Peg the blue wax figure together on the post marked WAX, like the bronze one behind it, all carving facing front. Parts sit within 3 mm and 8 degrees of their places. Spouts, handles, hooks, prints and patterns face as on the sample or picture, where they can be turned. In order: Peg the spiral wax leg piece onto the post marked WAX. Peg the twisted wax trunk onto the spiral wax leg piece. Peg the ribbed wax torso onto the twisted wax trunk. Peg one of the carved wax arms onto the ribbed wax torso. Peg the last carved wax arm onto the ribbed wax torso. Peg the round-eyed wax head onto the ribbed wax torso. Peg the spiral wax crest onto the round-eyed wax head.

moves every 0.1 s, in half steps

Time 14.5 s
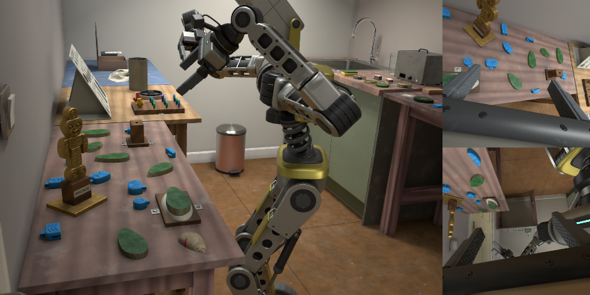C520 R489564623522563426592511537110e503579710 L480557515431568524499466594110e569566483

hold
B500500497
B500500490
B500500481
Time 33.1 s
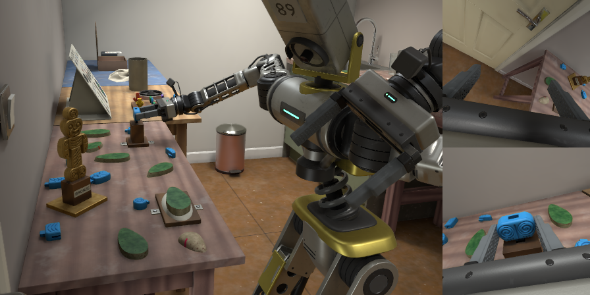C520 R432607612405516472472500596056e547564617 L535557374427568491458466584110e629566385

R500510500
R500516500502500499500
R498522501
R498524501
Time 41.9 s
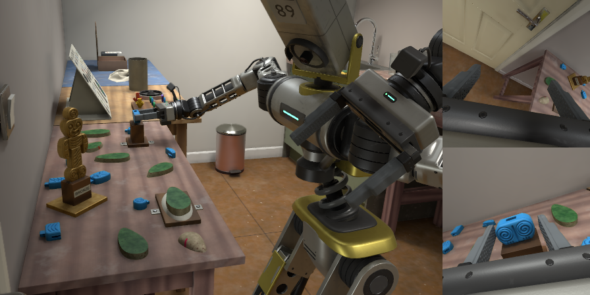C520 R431607613405510471471508595068e545566617 L535557374427568491458466584110e629567384

R504458505517502492500
R502476503509500496500
hold
hold
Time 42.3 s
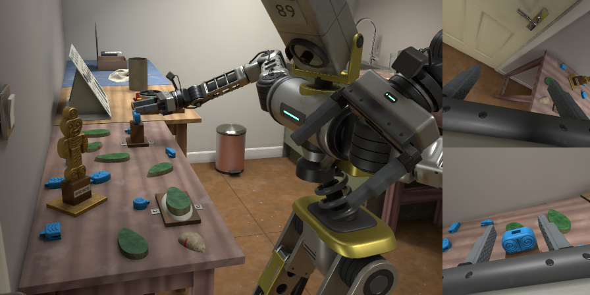C520 R432601613405516472472501596068e548561617 L535557374427568491458466584110e629567384

R500500500500500500460
R500500500500500500460
R500502500500500500465
hold
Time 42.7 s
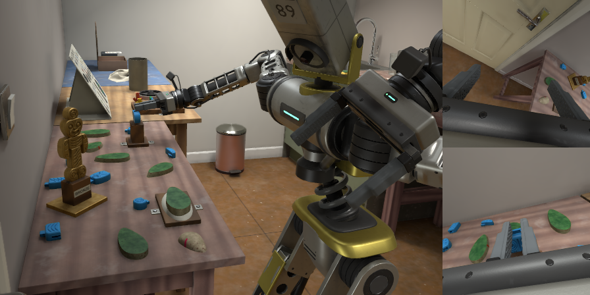C520 R432601613405516472472501596013e548561617 L535557374427568491458466584110e629567384

hold
R500500497501500502500
R504502495
R503508498503500500500
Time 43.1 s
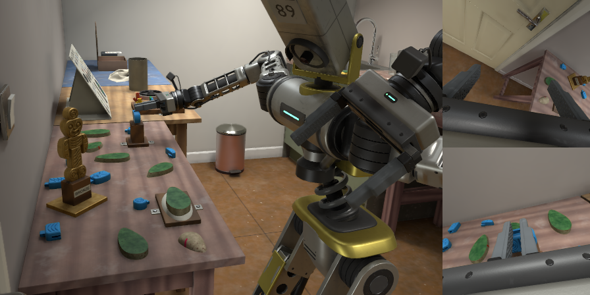C520 R432601613405515472472501596013e548562617 L535557374427568491458466584110e629567384

R501516502503500498500
R500524503502500493500
R500532503
R498540504503502490500
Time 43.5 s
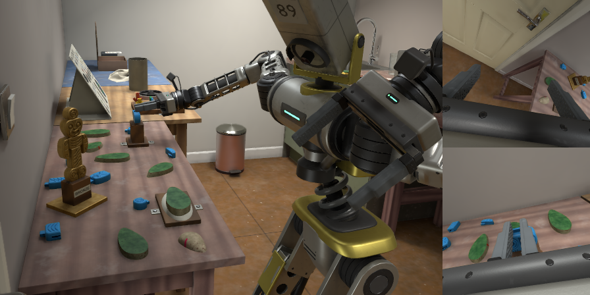C520 R432601613405515472472499596013e548562617 L535557374427568491458466584110e629567384

R496548505503502488500
R499550506
hold
R501538504502500489500
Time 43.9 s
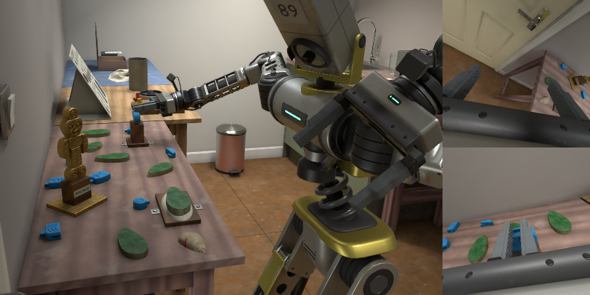C520 R432601612405514473472499596013e547563617 L536557374427568491458466584110e629567385

R502522503501500492500
R504510502501500494500
R504502502
R503498500500500497500
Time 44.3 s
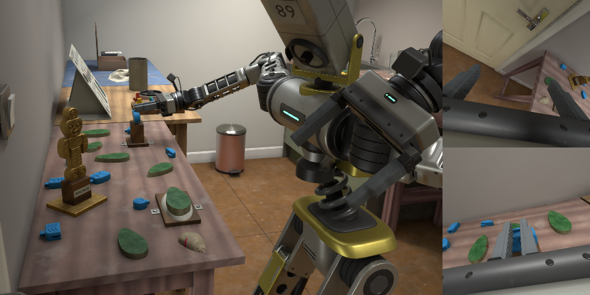C520 R432601612405514472472499596013e548562617 L535557374427568491457466584110e629567384

R503498500500500497500
hold
hold
R497502500
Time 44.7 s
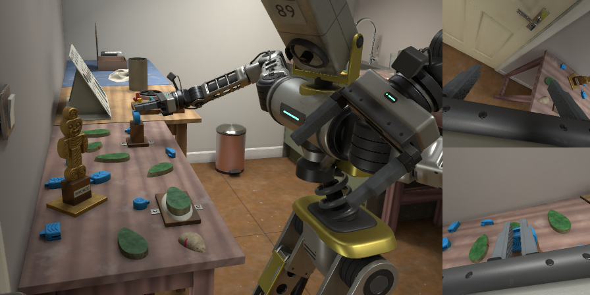C520 R432601613405516472472500596013e549561617 L535557374427568491458466584110e629567384

R497506500
R498512501
R500520503500500497500
R502526503502500493500
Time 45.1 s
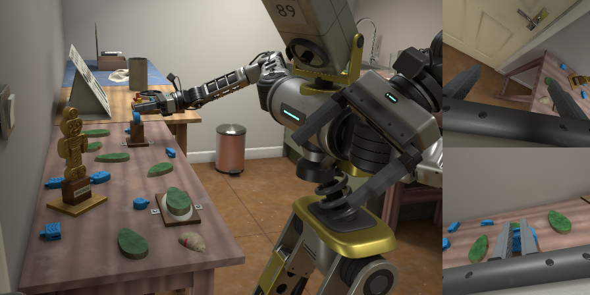C520 R432601613405514472472499596013e548562617 L535557374427568491458466584110e629567384

R504532505503500490500
R505538506502502489500
R505542506502502489500
hold
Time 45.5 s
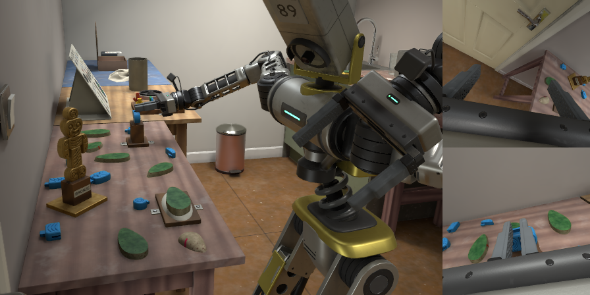C520 R432601613405514472472499596013e548562617 L535557374427568491458466584110e629567385

hold
hold
R505542506
R508542507
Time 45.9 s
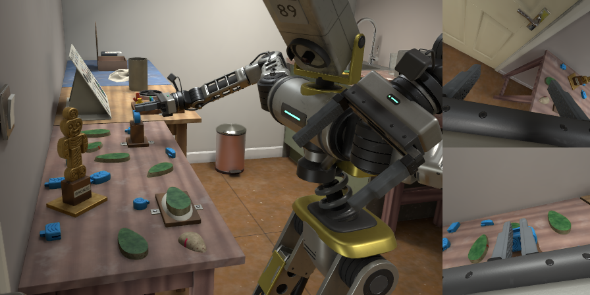C520 R432601613405514472472499596013e548562617 L535557374427568491458466584110e629567385

R508542507
R508542507
R505542506504500485500
hold
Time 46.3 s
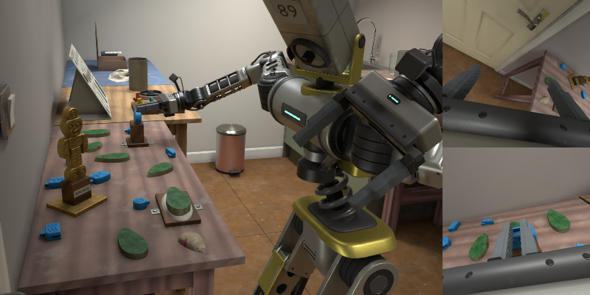C520 R434602613405514472472499596013e549562617 L536557374427568491458466584110e629567384

hold
hold
R495542504498502487500
R491542504494502485500
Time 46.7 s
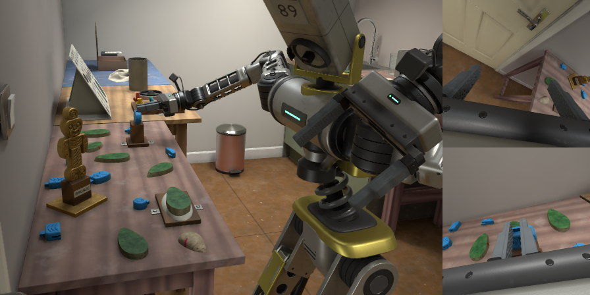C520 R434602613405514472472501596013e549562617 L536557374427568491458466584110e629567384

R491542504491500482500
R494542505492500483500
R498542501506500488500
R500542497518500491500
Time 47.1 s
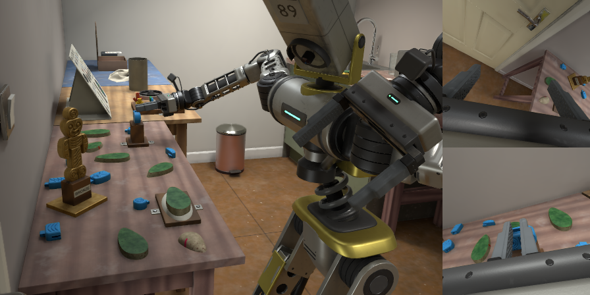C520 R433602613405515471472503596013e547561617 L536557374427568491458466584110e629567384

R502542496524502492500e506512501
R500542497522502493500e506514501
R500542503509500488500e496504501
R499542508494500485500e490490500
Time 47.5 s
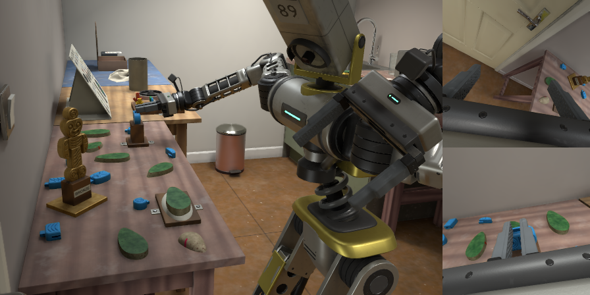C520 R433602612405515473472495596013e549564617 L536557374427568491458466584110e629567384

R498542511487500482500
R500542510488502481500
R499542506499502486500
R501540502509500488500
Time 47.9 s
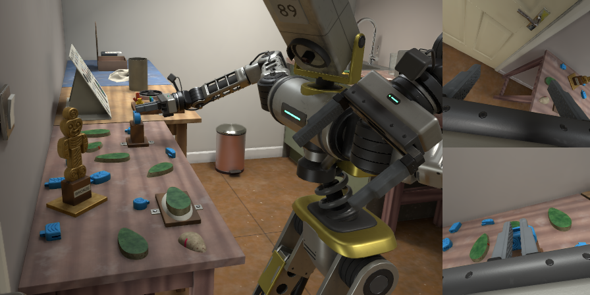C520 R433602613405515472472502596013e548562617 L536557374427568491458466584110e629567384

R501540502510500490500
R500540503
hold
hold
R501540502508502487500
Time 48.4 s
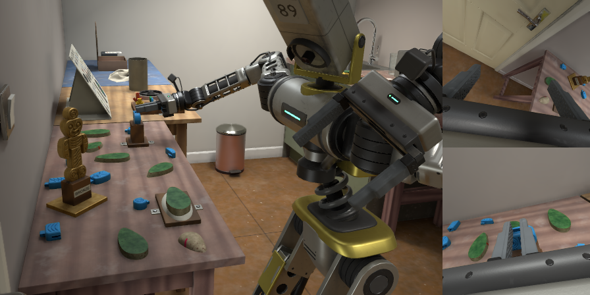C520 R433602613405515472472500596013e548563617 L536557374427568491458466584110e629567384

R501540502512502489500
R501540504503500488500
R499540506494500485500
R499540506498500487500
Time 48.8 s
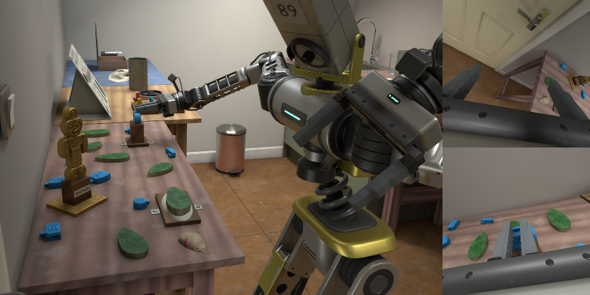C520 R433602613405515472472500596013e548562617 L535557374427568491458466584110e629567384

R500538503506502488500
R498532501506502491500
R498522501502500493500
R498514501499500496500
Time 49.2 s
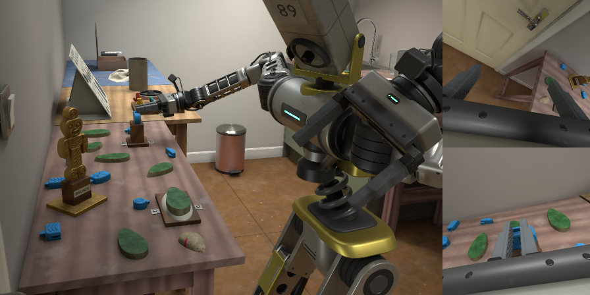C520 R433602613405515472472499596013e549562617 L535557374427568491458466584110e629567384

R500506500500500497500
R499500498500500497500
R499494498
R500492500500500500500
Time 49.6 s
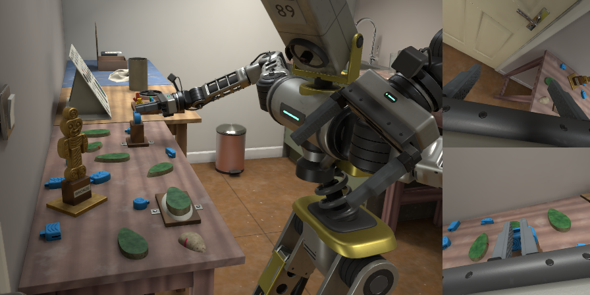C520 R433602613405516472472500596013e549562617 L535557374427568491457466584110e629567384

hold
hold
hold
R512498503 L500502500
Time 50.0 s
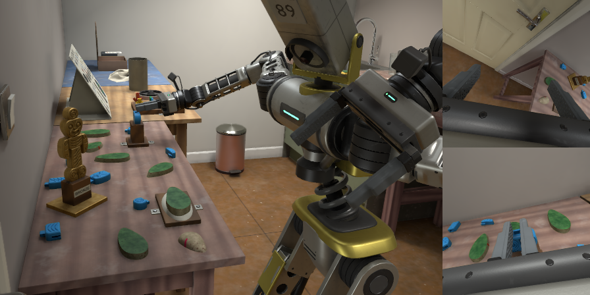C520 R433601613405515472472500596013e549562617 L535557374427568491458466584110e629567384

R525496506
R536494511500504497500
R536494511499508496500
R516496505498512491500
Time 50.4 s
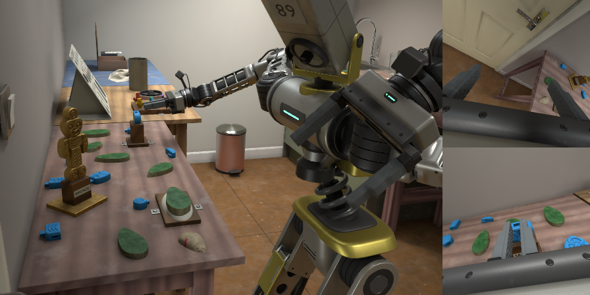C520 R440600615404517476476500597013e555559616 L535557374427568491458466584110e629567384

R488496494498514487503
R456500478498516484500
R433502461498516484508
R422506446498514481500
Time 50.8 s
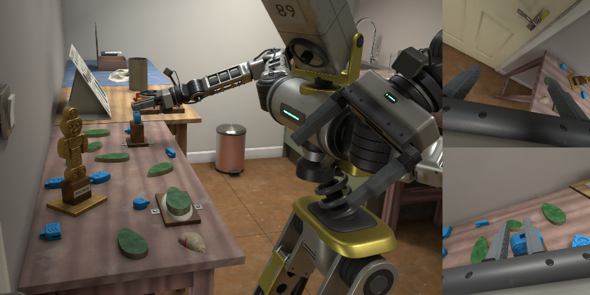C520 R430600609405528487487504599024e552560616 L535557374427568491458466584110e629567384

R421508439498512481509
R423510435498510481500
R426510433499508478508
R431514429499506478500
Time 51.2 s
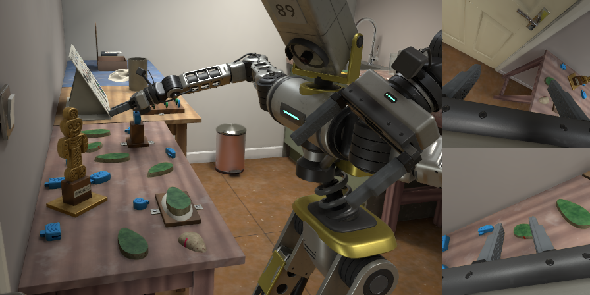C520 R413602595410542492495507600041e534564617 L535557374427568491458466584110e629567384

R436518425500504477509
R441520422500500477500
R448524419499498476506
R456528413501498474500
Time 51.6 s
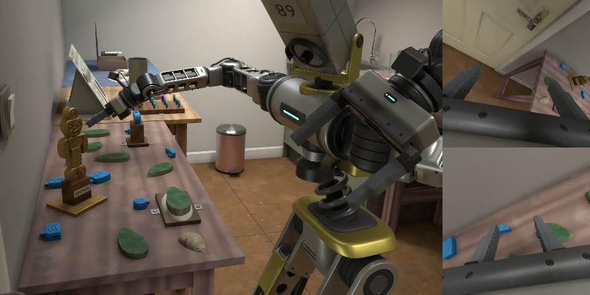C520 R401606578418557492496508600056e515569612 L535557374427568491458466584110e629567385

R463528408503496475500
R469532403503494475500
R472536401504492472500
R477540397505490471500
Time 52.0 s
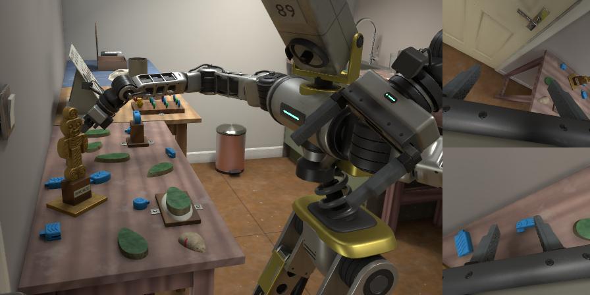C520 R395614557432573490492506600056e496573602 L535557374427568491457466584110e629567385

R482538396505488471500
R488536398507486470500
R495532404509484468500
R504524406510482470500
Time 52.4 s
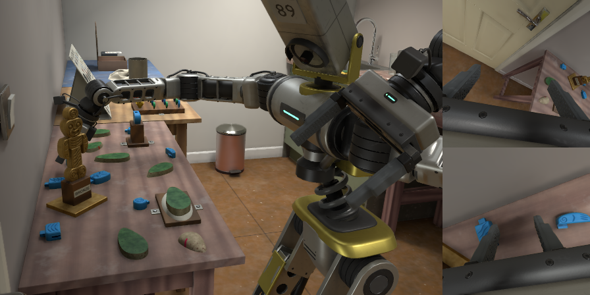C520 R393620538449585488484504599056e481576585 L535557374427568491457466584110e629567385

R515516411511482469500
R520510427511482469500
R519506446513482470500
R510504470508488481500
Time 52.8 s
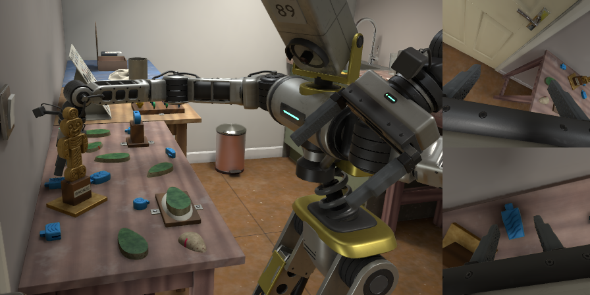C520 R397623521473596491470500595056e472574568 L535557374427568491457466584110e629567385

R503504488504494492500
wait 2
R500500500500500500500
hold
R500504500
R497516500
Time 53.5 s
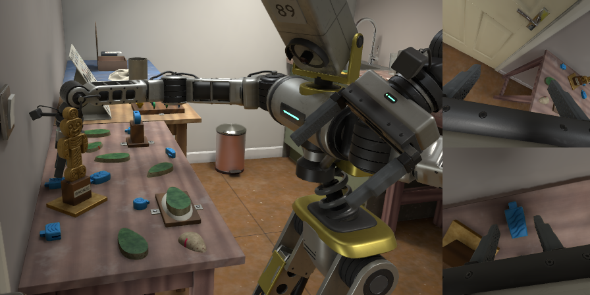C520 R397624520475596492469500595056e471574565 L535557374427568491458466584110e629567385

R496530498
R496534498
R498532497
R499524498
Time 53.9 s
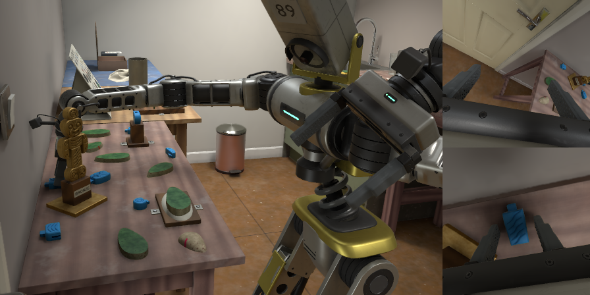C520 R396630520475596492469500595056e471577564 L535557374427568491458466584110e629567385

R497516500
R498508501
R500504500
hold
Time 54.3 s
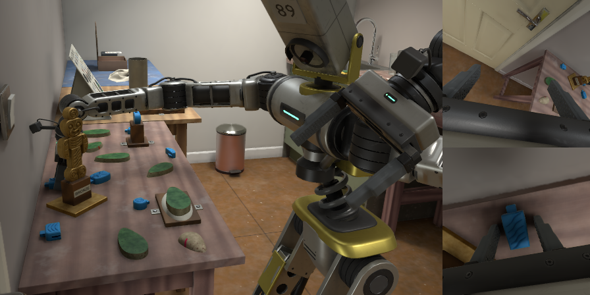C520 R396632520475596492469500595056e471578563 L535557374427568491458466584110e629567385

R500500500500498500460
R500498500500498500460
R500498500500500500460
R499500498500500500490
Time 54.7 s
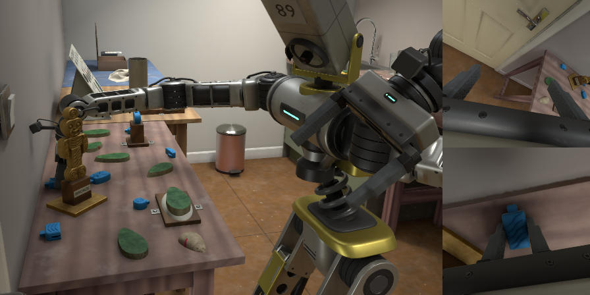C520 R396632520475596492468500595033e471578563 L535557374427568491458466584110e629567385

R499500498500500500490
R500500500500500500490
hold
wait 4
R500486500
